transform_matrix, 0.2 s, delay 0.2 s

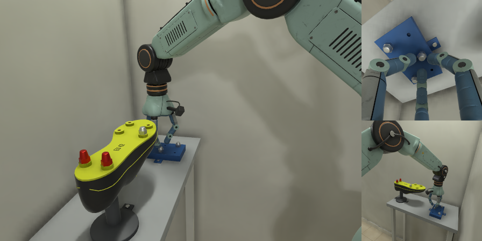R 469 -335 57, 0 0 -100, 94 35 0, 22, tips 0 -19 147, 17 9 146, -16 10 146. Base. Camera 349 329 368, 8 -94 -34, -100 -7 -3
matrix: -0.347 0.938 -0.001 0.469 0.938 0.347 -0.004 -0.335 -0.003 -0.002 -1.000 0.057; gripper: 0.022; thumb: 0.000 -0.019 0.147; index: 0.017 0.009 0.146; middle: -0.016 0.010 0.146
base: 0.000 0.000 0.000

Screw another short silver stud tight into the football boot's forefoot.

matrix: -0.347 0.938 0.000 0.469 0.938 0.347 -0.005 -0.335 -0.005 -0.001 -1.000 0.041; gripper: 0.007; thumb: 0.000 -0.010 0.147; index: 0.010 0.006 0.146; middle: -0.009 0.005 0.146
